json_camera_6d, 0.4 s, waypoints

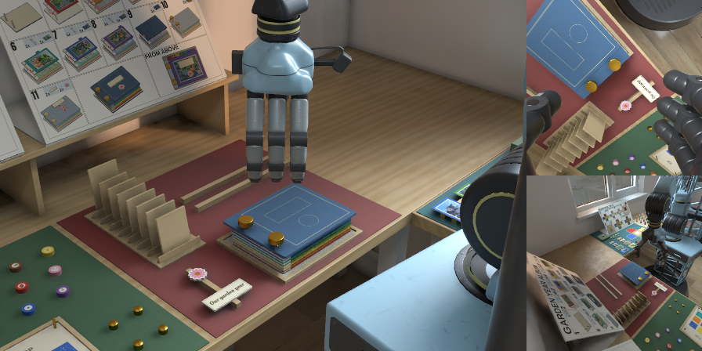R 20 -41 1114, -1 86 50, -3 50 -86, 102, tips 0 -69 176, 30 58 178, 0 57 178, -30 59 178. Camera 747, 0 -86 -50
{"arm": {"position": [0.020, -0.041, 1.114], "rotation": [1.000, 0.018, -0.020, -0.026, 0.502, -0.865], "gripper": 0.102, "thumb": [0.000, -0.069, 0.176], "index": [0.030, 0.058, 0.178], "middle": [0.000, 0.057, 0.178], "ring": [-0.030, 0.059, 0.178]}}

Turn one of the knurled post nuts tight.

{"arm": {"position": [0.020, -0.020, 1.126], "rotation": [0.897, -0.218, 0.384, 0.442, 0.450, -0.776], "gripper": 0.071, "thumb": [0.000, -0.054, 0.176], "index": [0.030, 0.040, 0.178], "middle": [0.000, 0.038, 0.178], "ring": [-0.030, 0.040, 0.178]}}
